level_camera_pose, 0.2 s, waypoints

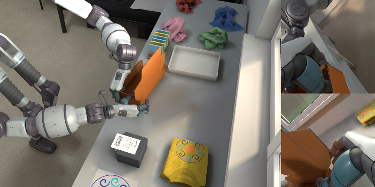R -6 1028 854, 44 36 82, 87 3 -48, 52, tips 30 22 153, 30 95 154, 6 95 154. L -104 1074 909, 15 98 -9, 41 2 91, 11, tips 20 -38 152, 28 -68 154, 7 -70 152. Base. Camera 1830, 0 75 66, 100 0 0
R498757463544536582587503452052t500500500i500500500m500500500 L474768477515598491541502591011t500500500i500500500m500500500 B500500500

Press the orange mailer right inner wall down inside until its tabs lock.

R499760464545538581587501452051t471501497 L474769477515598491541502591013t500498501i500495501m500497502
